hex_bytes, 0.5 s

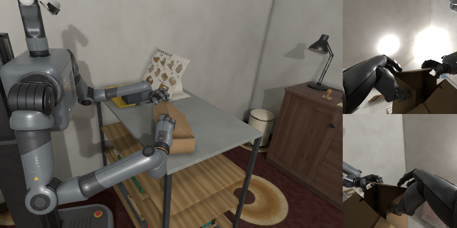R 10 483 835, 31 26 92, -3 -96 28, 36, tips 16 11 124, 27 83 125, 6 44 71, -13 41 63. L -11 481 1032, 53 28 -80, -10 96 27, 55, tips 16 -11 123, 27 -85 125, 6 -81 125, -13 -41 64. Base. Camera 1447, 2 46 89, 100 -5 0

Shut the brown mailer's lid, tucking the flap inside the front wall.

7287E57EE7D299B79CA2E8008008008008008008007FF80F80180180E8BB7ED8367D366A78A6EE800800800800800800800800800800800800800800800
